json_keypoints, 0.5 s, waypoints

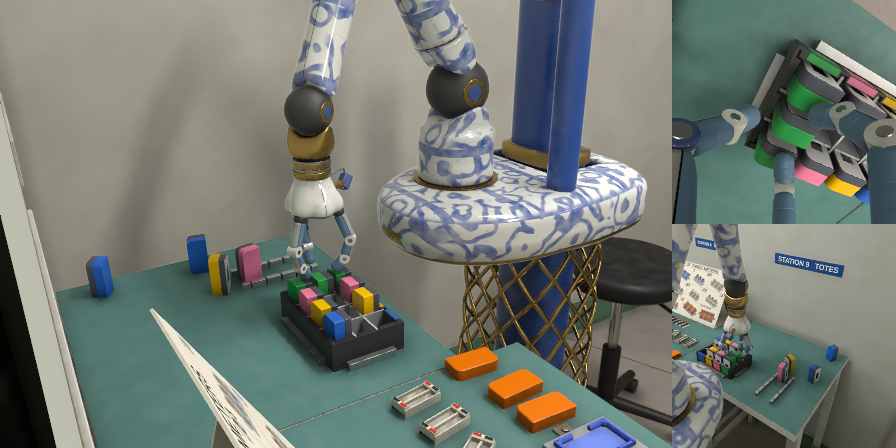R 393 75 90, 1 1 -100, 3 100 1, 44, tips 0 -29 147, 26 15 147, -26 15 147. Base. Camera 791 946 553, -41 -83 -38, -89 46 -4
{"arm": {"points": [391.7, 74.0, 210.3, 392.4, 43.5, 89.9, 394.4, 107.5, 90.7], "thumb": [0.0, -29.5, 146.7], "index": [26.1, 15.3, 146.7], "middle": [-26.1, 15.2, 146.5]}, "base": [0.0, 0.0, 0.000]}

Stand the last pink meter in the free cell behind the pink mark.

{"arm": {"points": [433.4, -62.6, 222.8, 451.6, -91.0, 102.7, 415.5, -33.7, 102.8], "thumb": [0.0, -31.7, 146.6], "index": [28.1, 15.9, 146.5], "middle": [-28.2, 15.9, 146.4]}, "base": [-0.1, 0.2, 0.000]}
